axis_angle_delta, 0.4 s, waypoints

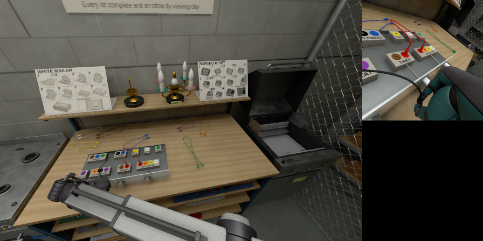R 472 491 67, 13 5 -99, 32 -95 -1, 0, tips 15 40 121, 16 62 122, 7 33 74, -8 28 65, -17 31 57. Base. Camera 37 153 825, 77 -18 -61, -23 -97 0

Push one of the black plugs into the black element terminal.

position: -0.1 0.1 6.3; rotation: 0.82 -0.57 0.01 5.4; gripper: 0.0; thumb: 0.1 1.1 -0.4; index: 0.2 -1.1 -0.3; middle: 0.0 -0.1 -0.4; ring: 0.0 0.0 -0.2; little: 0.0 0.0 0.1
base: 0.0 0.0 0.0
